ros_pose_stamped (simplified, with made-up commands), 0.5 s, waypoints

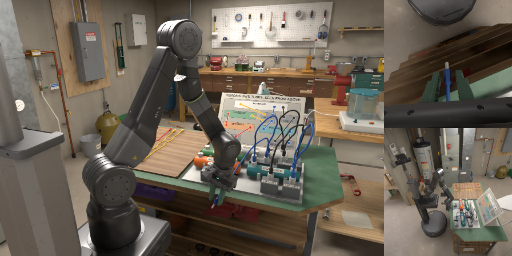R 358 -215 872, 3 17 -98, 26 95 17, 27. Base. Camera -433 -467 1445, 86 37 -33, 39 -92 -2
pose: {position: {x: 0.3576, y: -0.2145, z: 0.8721}, orientation: {x: 0.133, y: 0.987, z: 0.087, w: 0.001}}
gripper: {position: 0.0267}
base: {forward: 0.0000, left: 0.0000, turn_left: 0.000}

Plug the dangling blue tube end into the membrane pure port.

pose: {position: {x: 0.3585, y: -0.2148, z: 0.8710}, orientation: {x: 0.133, y: 0.987, z: 0.087, w: 0.001}}
gripper: {position: 0.0000}
base: {forward: 0.0000, left: -0.0001, turn_left: 0.000}
